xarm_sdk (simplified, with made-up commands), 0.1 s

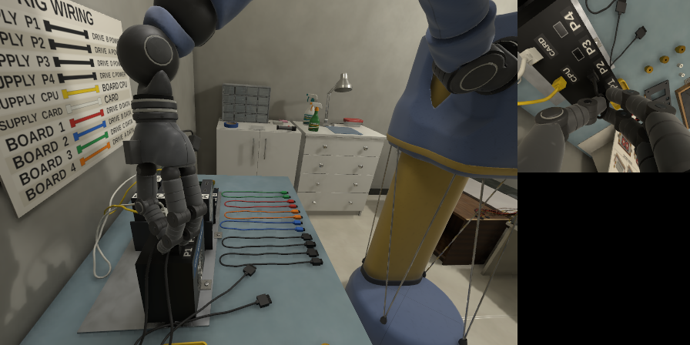R 485 -1006 980, 24 9 -97, 53 82 20, 0, tips 0 -7 176, 15 12 178, -15 6 177. Base. Camera 787 -902 1231, -91 9 -41, 7 100 7
arm.set_servo_cartesian([485.4, -1006.2, 980.3, 168.2, 8.7, 145.5])
arm.set_gripper_position(0)
arm.move_thumb(0.0, -7.0, 175.9)
arm.move_index(15.2, 12.2, 178.5)
arm.move_middle(-15.2, 6.1, 177.3)
base.move(0.0, 0.0, 0.0)

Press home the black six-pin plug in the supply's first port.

arm.set_servo_cartesian([484.9, -1006.0, 981.4, 168.2, 8.6, 145.5])
arm.move_thumb(0.0, -3.6, 174.5)
arm.move_index(15.2, 6.5, 176.4)
arm.move_middle(-15.2, 3.9, 176.5)
